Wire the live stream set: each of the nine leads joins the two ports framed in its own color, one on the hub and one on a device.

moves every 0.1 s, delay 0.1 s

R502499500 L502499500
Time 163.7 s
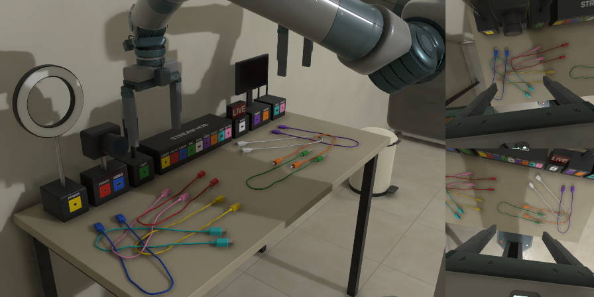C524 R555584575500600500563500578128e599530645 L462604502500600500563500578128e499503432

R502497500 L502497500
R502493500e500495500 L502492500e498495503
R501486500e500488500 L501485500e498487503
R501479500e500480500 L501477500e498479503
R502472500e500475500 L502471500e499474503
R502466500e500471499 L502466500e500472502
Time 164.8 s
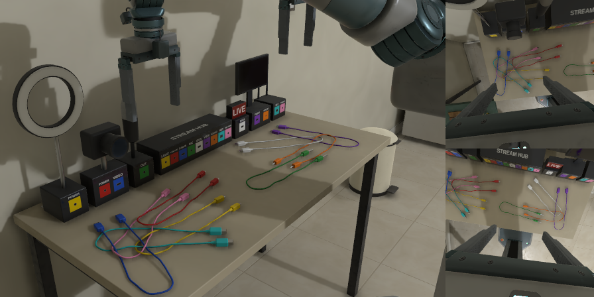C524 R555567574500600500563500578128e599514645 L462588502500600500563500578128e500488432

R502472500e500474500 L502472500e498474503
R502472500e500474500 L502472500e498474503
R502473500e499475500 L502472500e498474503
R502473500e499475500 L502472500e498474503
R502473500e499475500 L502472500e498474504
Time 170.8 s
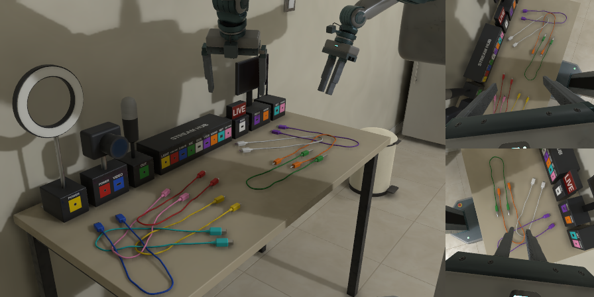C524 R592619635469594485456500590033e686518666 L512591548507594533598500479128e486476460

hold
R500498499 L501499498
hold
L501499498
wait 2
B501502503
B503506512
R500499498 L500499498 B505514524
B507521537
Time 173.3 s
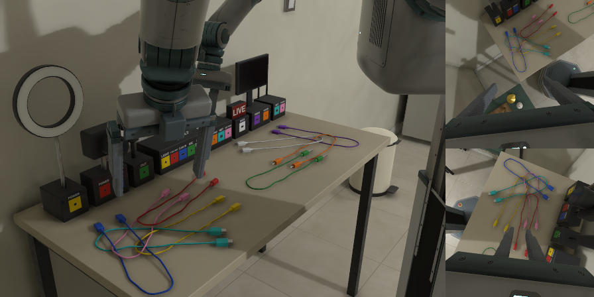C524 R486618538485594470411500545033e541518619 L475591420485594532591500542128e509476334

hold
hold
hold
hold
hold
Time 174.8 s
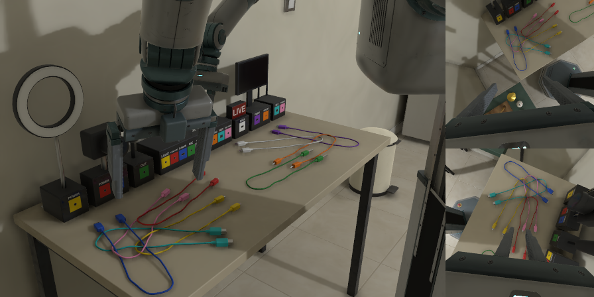C524 R483618535485594469410500543033e539518618 L475591418485594531590500544128e509476333

R493496488499497502500e494509496
R492495486499497502500e492511494
R491495484499497503500e493514494
R490494483499497503500e493516494
R490494482499497503500e493517494
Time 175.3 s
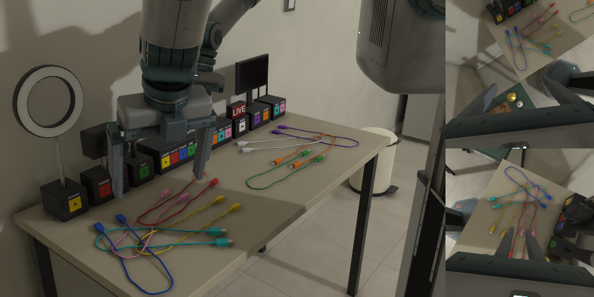C524 R480617530483593467408498540033e537522617 L475591418485594531590500544128e509476333

R489492481498497503500e493520492
R488492480498497504500e494519493
R487491480497497504500e495522492
R487491479497498504500e496524492
R487490479496498504500e498528491
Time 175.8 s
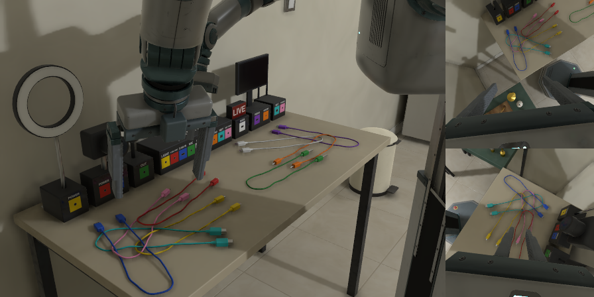C524 R475614522481591464407494536033e535530614 L475591418485594531590500544128e509476333

R487489481496499505500e499528490
R486489482496499505500e500529490
R486489484496500504500e502530491
R486488486496501504500e503531490
R487488489496502504500e506533489
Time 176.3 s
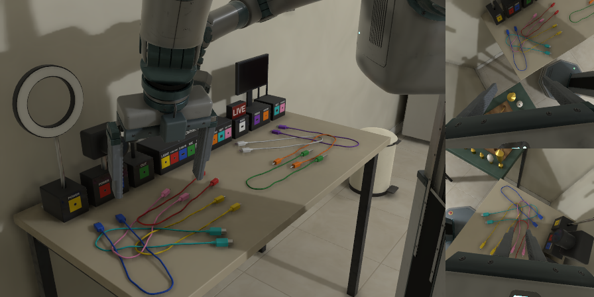C524 R469611515477588459406491534033e534541611 L475591418485594531590500544128e509476333

R487489493496503504500e509534490
R487490497495504504500e512536489
R487491502495505503500e515536489
R488492507495506503500e517536489
R489494512496507502500e520535489
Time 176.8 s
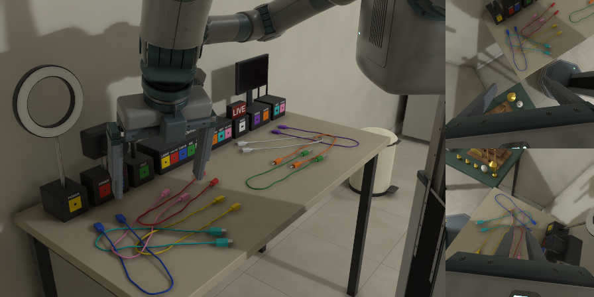C524 R463606512470584454409489539033e539555606 L475591418485594531590500544128e509476333

R491496518496508502500e523535489
R493498524496509501500e525534489
R496501529496510500500e528534489
R499504535497511500500e530532489
R502506540498512499500e533530489
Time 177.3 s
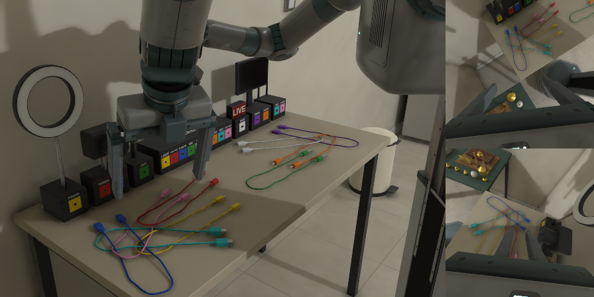C524 R459604519463580453414490550033e549569602 L475591418485594531590500544128e509476333

R505509545499512499500e535528489
R508511549499513498500e536527489
R513514553499513497500e538525489
R518516556500514496500e539522489
R523517558500514495500e540519490
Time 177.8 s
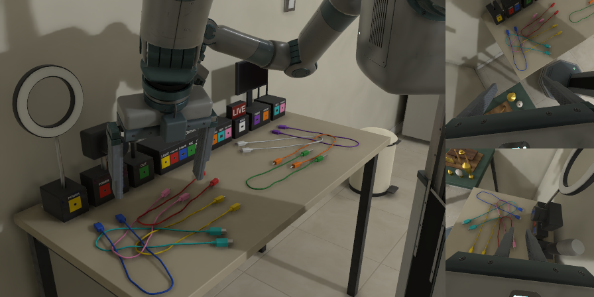C524 R461608538457580457424494564033e564581598 L475591418485594531590500544128e509476333

R527518560501514495500e540517490
R531518561501514495500e541514491
R535518561502514494500e541512491
R539518560502514494500e540509491
R543518559503514493500e539507492
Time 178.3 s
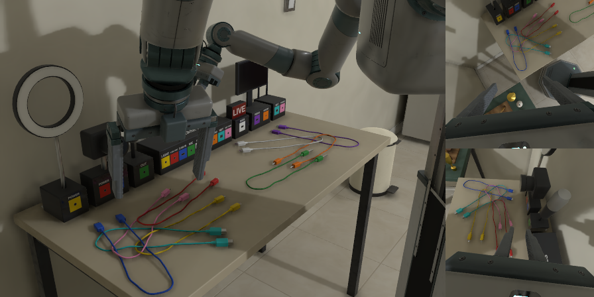C524 R472616564455583466438498578033e583588594 L475591418485594531590500544128e509476333

R545516557503513493500e538505492
R547514554503513493500e537503493
R547513551503512494500e535501493
R547511548503511494500e533500494
R547509544503510494500e531498495
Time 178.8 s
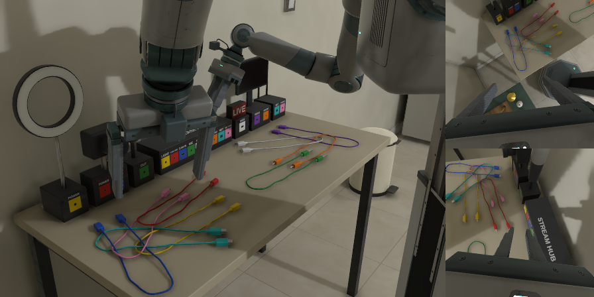C524 R491623587458588477454501589033e600590591 L475591418485594531590500544128e509476333

R546507540503509494500e528497495
R543505536503509494500e526496496
R540504533503508495500e523496496
R537503529502507495500e521496497
R534502525502506496500e518496497
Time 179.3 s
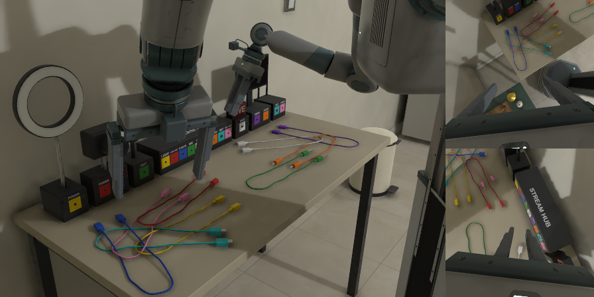C524 R510626604462592486466501594033e612589588 L475591418485594531590500544128e509476333

R529501521502505496500e515496498
R524500516502505497500e512497498
R519499512e509498499
R514499508501502498500e506499499
R508499504501501499500e503499500
